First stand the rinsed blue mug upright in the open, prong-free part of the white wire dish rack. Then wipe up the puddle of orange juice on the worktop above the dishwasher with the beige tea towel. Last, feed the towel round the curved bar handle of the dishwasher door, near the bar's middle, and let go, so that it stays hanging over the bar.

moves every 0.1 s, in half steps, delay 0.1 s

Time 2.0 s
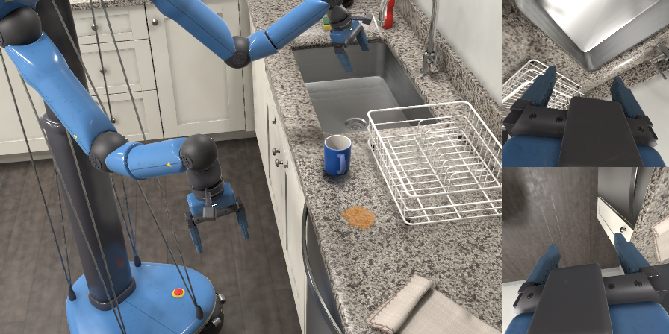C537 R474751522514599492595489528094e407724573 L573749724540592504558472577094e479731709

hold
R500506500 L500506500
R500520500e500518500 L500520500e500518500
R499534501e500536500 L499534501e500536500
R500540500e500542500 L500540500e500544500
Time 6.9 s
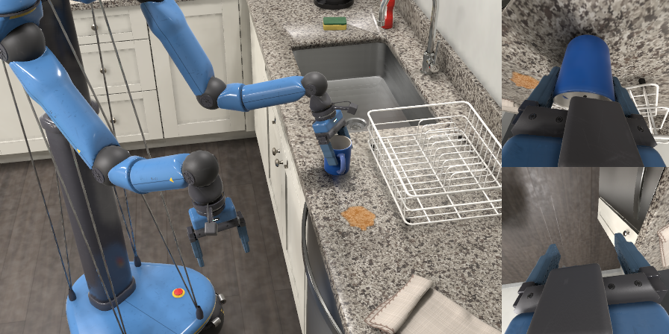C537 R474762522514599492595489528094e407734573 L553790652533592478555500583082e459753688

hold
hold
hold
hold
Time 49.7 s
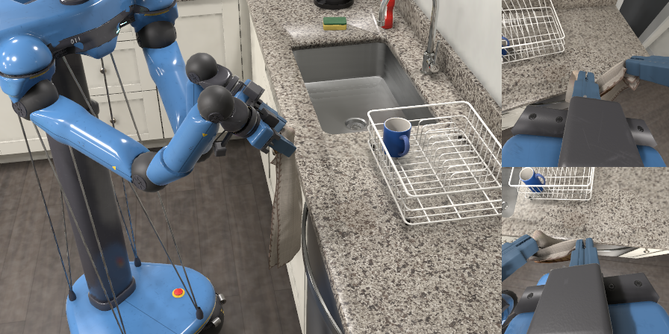C537 R513722560564572526537501407004e430739571 L509721584578555471466500406002e450762630

R517564503496500510500 L514564503504500513500
R533550504 L528550505504502513500
R548530508500500497500 L545530508504506513500
R558514509501500493500 L558514509504508513500
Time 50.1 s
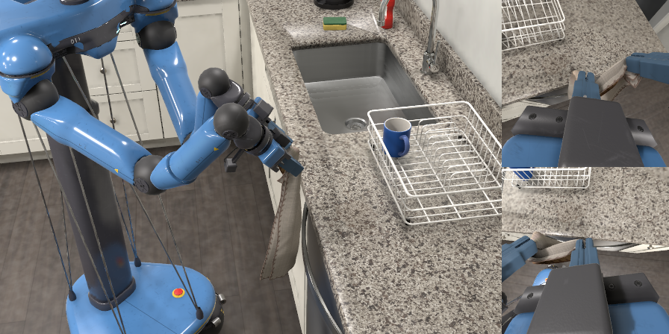C537 R520733561561575525538501407004e431741574 L515733584572563472464500407002e455765635

R562504507501500493500 L562506507504506513500
R562502507503500491500 L562504507504506513500
R562502507503500491500 L561502509504508513500
R562502507503500491500 L561502509506508511500
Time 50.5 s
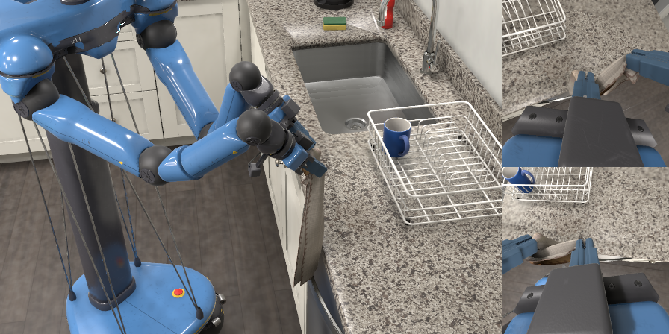C537 R534735563565571527538501408004e434734576 L530734586564571471459499409002e467759638

R561500509503502491500 L561502509506508511500
R560502507503502491500 L558504509504508513500
R551510505 L548514508504506513500
R537520505 L534524505506506511500
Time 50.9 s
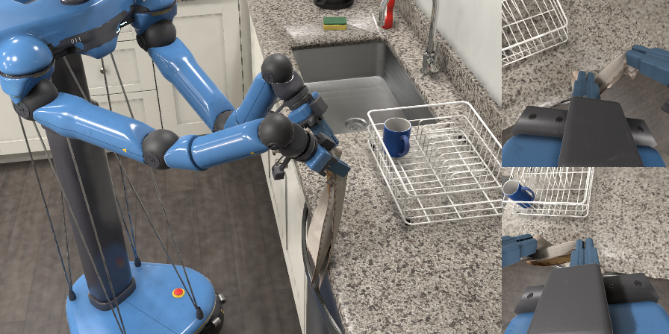C537 R547737564568568528538501408004e438723578 L543736588555579471454499411002e476753641

R513530501499502504500 L511532503506502508500
R491536497496502510500 L490538499503498506500
R482538496495500511500 L480540498503498506500
R480540498495500511500 L479540499503498506500
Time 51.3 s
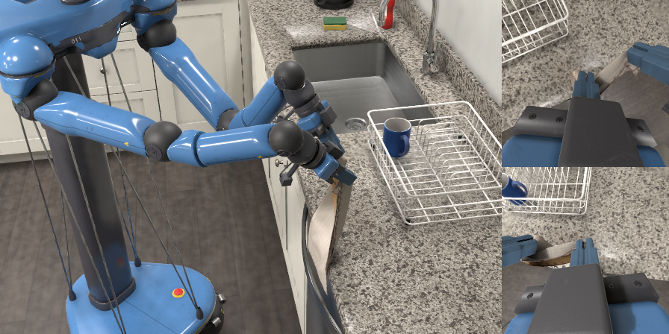C537 R547745564564572527538501407004e438722579 L543745588550582473454499411002e476755642

R482540499493500513500 L482540499503496506500
R482542499495500514500 L482540499503496506500
R483540497496500513500 L483540500503498506500
R483540497496500510500 L483540500501498504500
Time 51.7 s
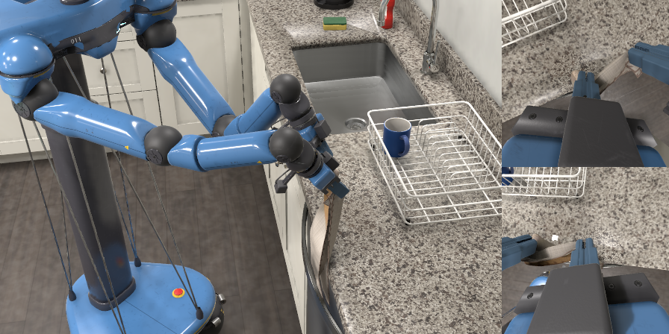C537 R543754564556579524538501407004e438726580 L539754587547585476456499410002e472760643

R482540499496500510500 L482540499501498504500
R482538499496500510500 L480540498503496503500
R482538499495500509500 L482540499
R482540499496500510500 L483540497501498501500
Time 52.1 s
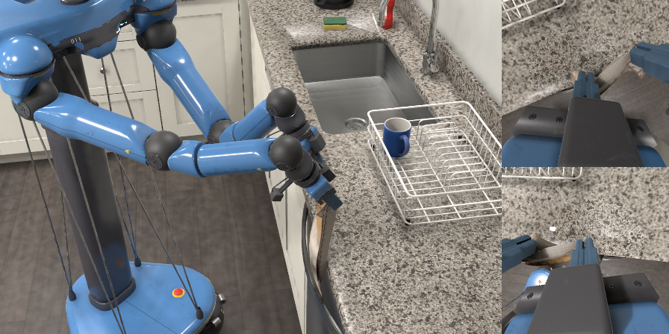C537 R539764563550584521538500407004e437731580 L535763587546586479458500409002e468765645

R483540497497500509500 L483540497500498503500
R483544497496500507500 L482542499500498503500
R484550499 L483548500501498501500
R486550500 L484552499500498500500
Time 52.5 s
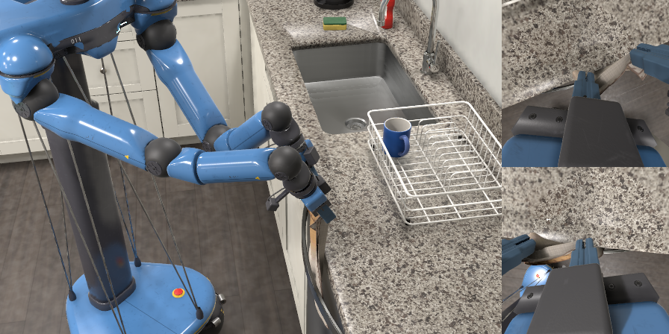C537 R536774563546587519538500407004e436737581 L531773587545587480459500409002e464771647

R486552497 L487554499500498500500
R486554497 L487554499500498500500
R483554497 L484552499500496500500
R479552499 L479552499
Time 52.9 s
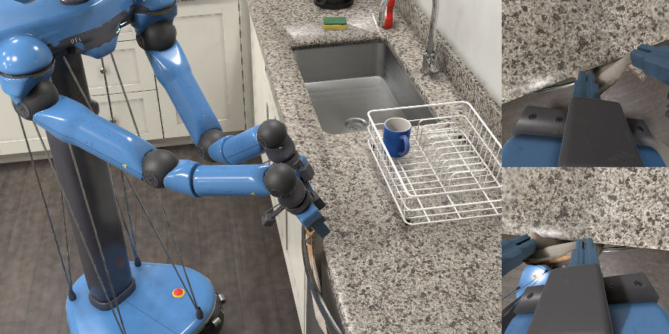C537 R532786562546587519538500407004e432746582 L528786586545587481461500408002e459777651

R472548498 L472550498500496500500
R463546495 L466546498
R457544495 L462542496500496500500
R455542495 L460540495500494500500
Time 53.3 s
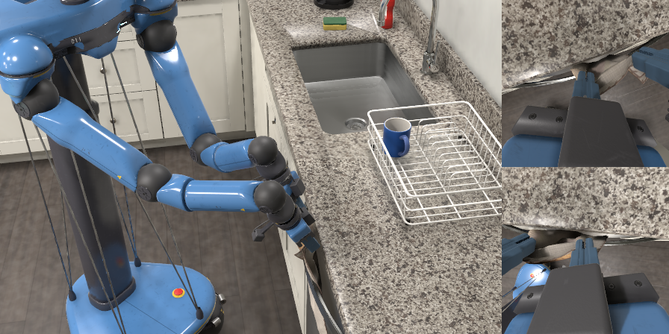C537 R525797561546587519538500407004e426758583 L521796585546587482464500407002e453782654

R455540495 L457540495
R455540495 L455540495500498500500
R452538495501500501500 L455538495
R452536495 L453536494
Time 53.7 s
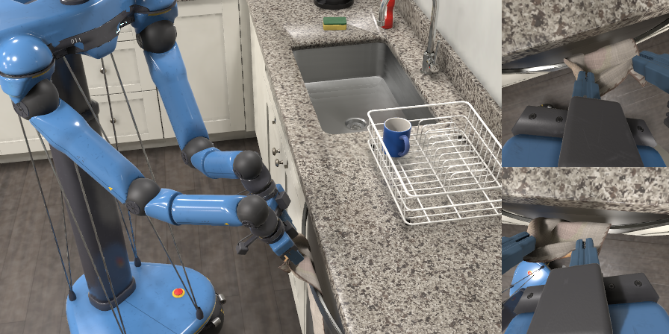C537 R516805560546587519538500407004e419767583 L513804584546587483466500406002e448785656

R452536495 L452536495
R455534495 L456534497
R473520496 L472520498
R492506500
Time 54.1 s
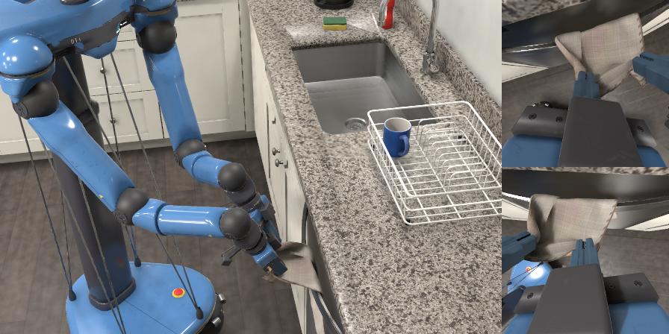C537 R505812559546587519538501407004e410777585 L502812583546587483466500406002e441789660

R500500500
hold
hold
hold
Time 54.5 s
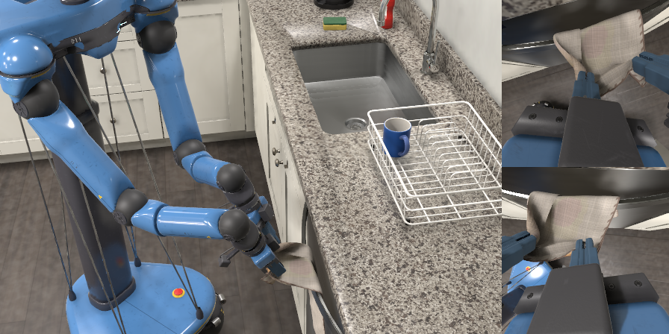C537 R506813559545587519538501407004e410777585 L503812583546587483466500406002e441789660

hold
R501498501
hold
hold
